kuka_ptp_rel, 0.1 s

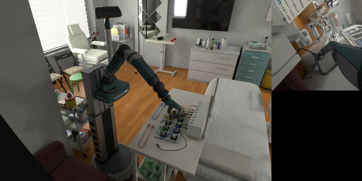R joints 7 30 96 9 -26, 703 -81 1177, 14 -28 -95, 97 23 8, 0, tips 17 41 107, 19 51 108, 7 46 63. Torso joints 796. Base. Camera 1026 -962 1915, -51 71 -49, 82 57 -3

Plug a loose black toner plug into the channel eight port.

PTP_REL {A1 -0.54, A2 2.34, A3 -1.40, A4 -0.51, A5 0.74}
SET_thumb({thumb_x -0.3, thumb_y -1.2, thumb_z 0.2})
SET_index({index_x 0.0, index_y 1.3, index_z 0.2})
